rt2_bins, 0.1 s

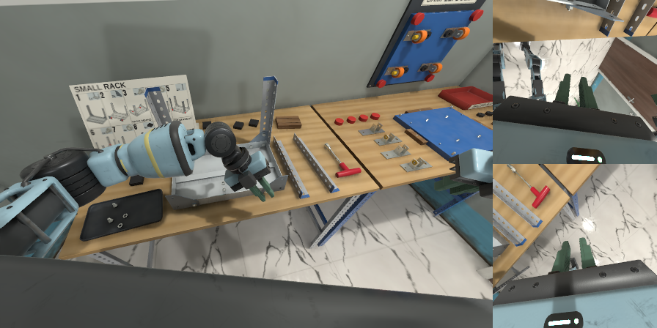R 404 -424 238, 32 -9 -94, -27 -96 0, 19. L 419 -27 133, -18 -58 -79, 23 -81 54, 18. Base. Head 5 49. Camera 142 6 575, 66 5 -75, 8 -100 0

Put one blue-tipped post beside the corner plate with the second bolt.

0 128 128 128 128 128 128 211 128 128 128 128 128 128 214 129 126 128 128 128
